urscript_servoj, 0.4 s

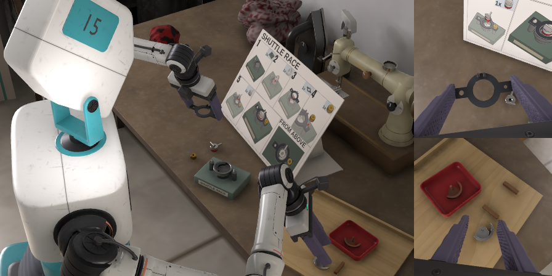R joints 68 20 -72 90 -142 97 83, 595 -117 55, 48 -20 -86, -38 -92 0, 50. L joints 94 81 -92 122 67 -87 -98, 441 436 111, 32 28 -90, 65 -76 0, 96. Torso joints 269. Camera 71 -966 1189, 20 75 -63, 97 -26 0
servoj([1.1936, 0.3427, -1.2483, 1.5699, -2.4800, 1.7007, 1.4415]) # right
rq_move(155) # right
servoj([1.6347, 1.4175, -1.5998, 2.1258, 1.1624, -1.5268, -1.7159]) # left
rq_move(64) # left
set_torso([0.269])

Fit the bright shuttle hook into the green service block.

servoj([1.2073, 0.3545, -1.3212, 1.5528, -2.4605, 1.6433, 1.4874]) # right
rq_move(212) # right
servoj([1.6373, 1.4173, -1.5977, 2.1259, 1.1650, -1.5305, -1.7170]) # left
rq_move(84) # left
set_torso([0.268])
